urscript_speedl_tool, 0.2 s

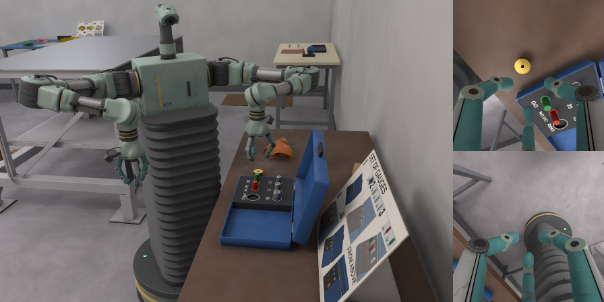R -330 601 1155, 0 100 0, -39 0 92, 35, tips 0 -26 146, 23 13 147, -22 13 147. L 97 628 1381, 0 100 -1, 98 0 -18, 56, tips 0 36 146, 31 -18 146, -31 -18 146. Base. Camera 735, -2 40 92, 100 4 0

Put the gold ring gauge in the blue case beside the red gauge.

speedl(in_tool([-0.002, 0.000, -0.001, 0.00, 0.00, 0.00]), a=5) # right
rq_move(192) # right
set_thumb([0.000, 0.000, 0.000]) # right
set_index([0.000, 0.000, 0.000]) # right
set_middle([0.000, 0.000, 0.000]) # right
speedl(in_tool([0.067, -0.003, 0.129, 0.00, 0.01, 0.24]), a=5) # left
rq_move(155) # left
set_thumb([0.000, 0.000, 0.000]) # left
set_index([0.000, 0.000, 0.000]) # left
set_middle([0.000, 0.000, 0.000]) # left
set_base([0.000, 0.000, 0.00])
